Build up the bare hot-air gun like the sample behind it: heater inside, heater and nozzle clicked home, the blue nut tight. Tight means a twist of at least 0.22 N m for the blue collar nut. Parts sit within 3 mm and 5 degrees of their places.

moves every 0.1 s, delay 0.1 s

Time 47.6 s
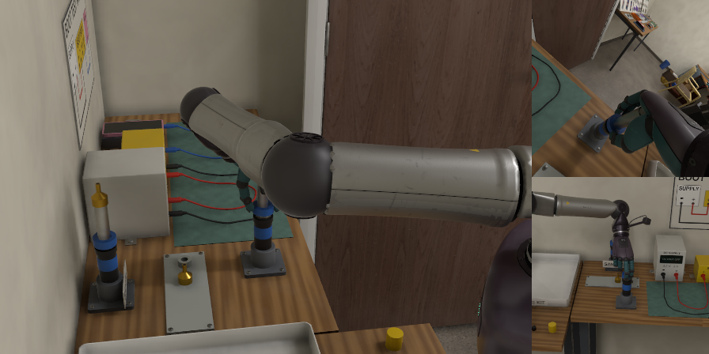C527 R500653522498600502599502511032t517524624i524571626m506571625r490543556l478542551e512589439

R500498498499547500500e510492555
hold
R501498499499509501500t499516496m500491497
hold
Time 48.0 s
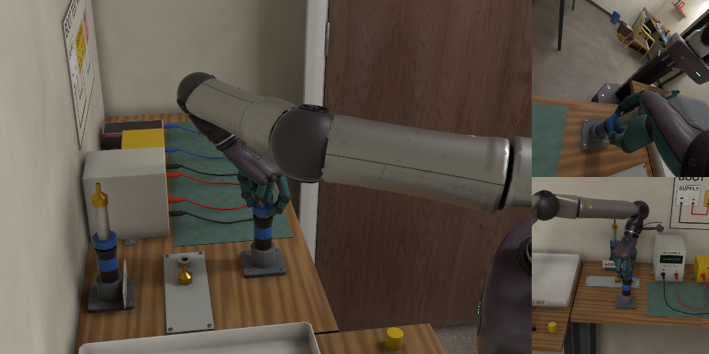C527 R500653522500600502592501462032t518523624i524571626m506570625r490543556l478542551e515587453

hold
Rt498514497i499490497m500493498
Rt499506499i499496499m500497499
Rt500499500i500501500m500501500
Rt501497500i500503500m500503500
R500498499t500496500i500505500m500505500
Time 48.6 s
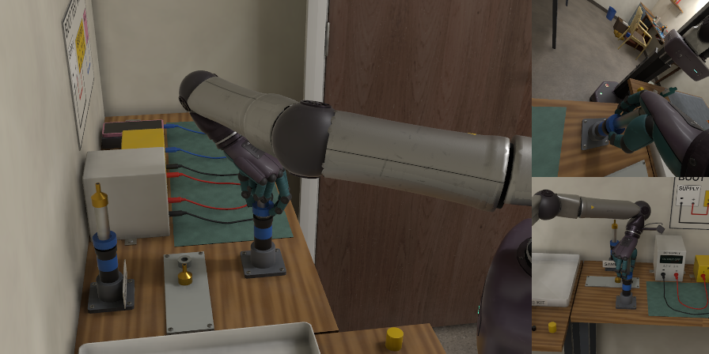C527 R500653522499600501592501460035t518521624i524571626m506571625r490543556l478542551e515586453

Rt499495500i499506500m500506500r500499504l500500502
Rt498497500m500504500l500499503
Rt498498500i500502500r500498507l501498506
R502500500500498500500l500499503
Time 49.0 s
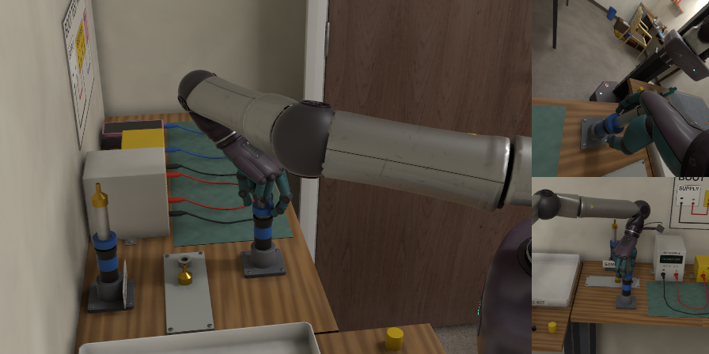C527 R500653522499600501592501460045t517517624i523578626m506577625r490542559l478541553e515586453

R501500500502481500500t499500500r500500504
R501500499505460501500i500499500r500500502l500500502
R500499498507443501500t499500500r500500502
R502498498508436502500r500500502e495494420
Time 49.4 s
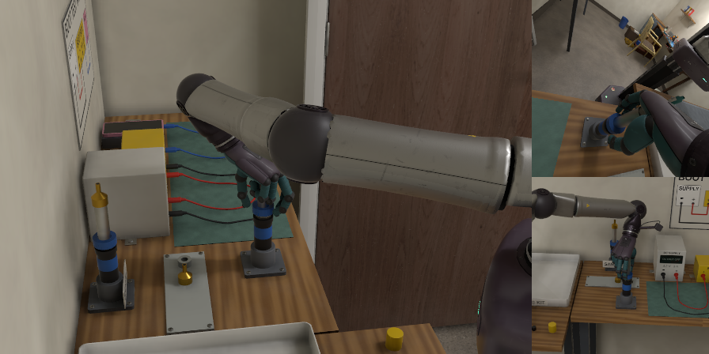C527 R500653522497600504599503489045t516517624i524577626m506577625r490541564l478540556e513585439

R502498500507433503500r500500502l500500502
R503498501507433504500
R503499501506437504500
R504499501506442504500e514451480
